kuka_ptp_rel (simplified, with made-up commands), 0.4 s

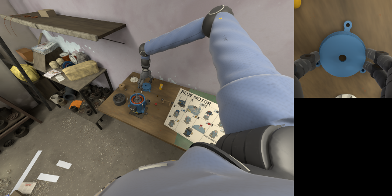R joints 103 34 -126 90 -61 10 36, 843 -274 32, 1 0 -100, -33 94 0, 94, tips 0 -61 177, 15 56 178, -15 55 178. Torso joints 749. Base. Head -20 49. Camera 131 -33 711, 61 -22 -76, -34 -94 0

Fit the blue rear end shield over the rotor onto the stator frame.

PTP_REL {A1 4.05, A2 0.90, A3 1.08, A4 2.35, A5 -3.18, A6 2.09, A7 0.75}
GRIP(79.1)
SET_torso({t1 2.4})
